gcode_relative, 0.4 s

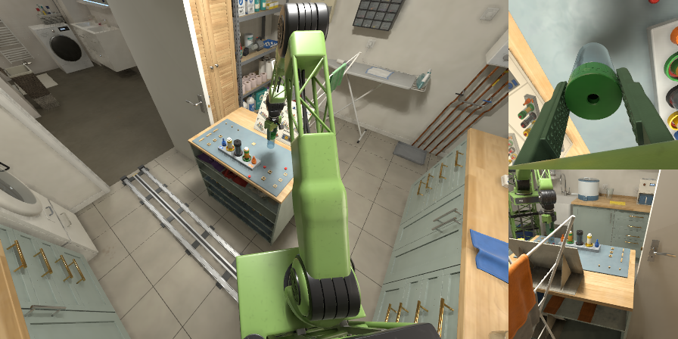R 896 -53 1012, 0 0 -100, -63 77 0, 50. Base. Head -8 50. Camera 16 184 1758, 64 -9 -77, -14 -99 0

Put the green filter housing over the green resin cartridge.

G91 G1 X-12.6 Y49.4 Z22.0 A-0.2 B-0.2 C30.3 S40.5
